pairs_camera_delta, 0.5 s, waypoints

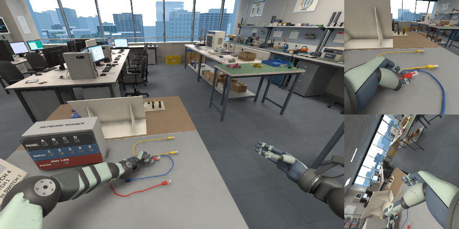R 287 108 473, -84 -41 36, 42 -6 91, 81, tips 13 -10 103, 18 89 104, 3 90 105, -11 90 102. L -101 233 769, 70 39 59, 40 47 -79, 3, tips 13 -30 104, 13 -52 105, 5 -37 53, -8 -36 48. Base. Camera 1516, 0 -85 -52

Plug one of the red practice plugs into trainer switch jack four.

R: position x=+0 y=+0 z=+0 rotation rx=+0.1 ry=+0.0 rz=+0.0 | L: position x=-62 y=-17 z=-30 rotation rx=+0.0 ry=-18.6 rz=-10.7 grip=-3 thumb thumb_x=+1 thumb_y=-9 thumb_z=-3 index index_x=+1 index_y=+10 index_z=-3 middle middle_x=+0 middle_y=+0 middle_z=+0 ring ring_x=+0 ring_y=+0 ring_z=+0 | base forward=+0 left=+0 turn_left=+0.0
